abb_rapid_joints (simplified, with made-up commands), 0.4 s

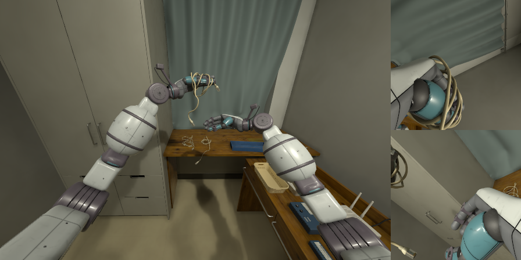R joints 68 30 -24 89 95 -62 43, 802 -70 526, -23 94 -26, 97 24 -1, 37, tips 21 29 153, 30 86 154, 5 86 155. L joints 81 19 -30 92 77 -41 80, 811 -72 751, -9 -98 15, -100 9 0, 0, tips 14 -49 154, 30 -59 154, 6 -62 155. Torso joints 520. Base. Head 0 23. Camera 179 0 770, 92 0 -39, 0 -100 0
T_ROB_R: MoveAbsJ [68.1,30.2,-23.6,88.7,95.2,-61.6,42.6], v10, fine, tool0;
T_ROB_R: g_MoveTo 36.5;
T_ROB_R: Set_thumb [21.1,29.3,153.2];
T_ROB_R: Set_index [30.1,86.1,154.3];
T_ROB_R: Set_middle [5.5,86.4,154.7];
T_ROB_L: MoveAbsJ [80.6,19.5,-29.7,92.4,77.4,-41.0,79.9], v10, fine, tool0;
T_ROB_L: g_MoveTo 0.0;
T_ROB_L: Set_thumb [13.9,-48.9,153.8];
T_ROB_L: Set_index [30.0,-58.6,153.5];
T_ROB_L: Set_middle [6.3,-62.4,154.9];
Set_torso [519.7];
Set_base [0.0,0.0,0.0];
Set_head [-0.1,22.8];

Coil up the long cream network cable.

T_ROB_R: MoveAbsJ [70.5,32.3,-25.9,91.1,89.4,-61.6,46.5], v30, fine, tool0;
T_ROB_R: g_MoveTo 36.3;
T_ROB_R: Set_thumb [21.3,29.1,152.9];
T_ROB_R: Set_index [29.9,86.5,154.6];
T_ROB_R: Set_middle [5.5,86.6,154.8];
T_ROB_L: MoveAbsJ [80.6,19.5,-29.7,92.4,77.4,-41.1,79.9], v10, fine, tool0;
T_ROB_L: Set_thumb [22.6,-67.4,148.6];
T_ROB_L: Set_index [29.6,-50.9,150.7];
T_ROB_L: Set_middle [6.6,-56.8,152.7];
